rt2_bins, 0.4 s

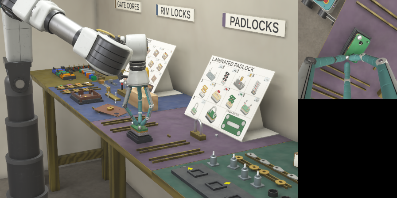R 411 -197 78, 2 0 -100, 99 12 2, 10, tips 0 -12 199, 10 6 199, -10 6 199. Base. Camera -130 -1791 628, 33 91 -26, 94 -34 -1

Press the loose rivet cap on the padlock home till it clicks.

0 128 129 126 128 128 128 254 128 132 128 124 126 128 132 126 128 128 128 128
